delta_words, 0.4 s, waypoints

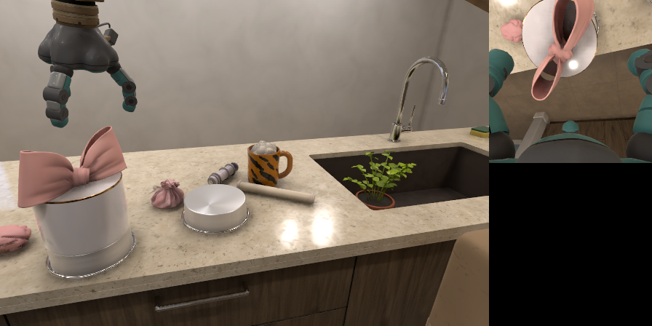R -269 99 497, -17 98 11, 81 20 -56, 116, tips 0 -68 120, 59 34 119, -59 34 119. Camera 421, 0 39 92, 100 0 0

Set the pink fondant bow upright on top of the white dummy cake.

R right 24 up 44 away 21 cw 3 close 1t500500500i500500500m499500500
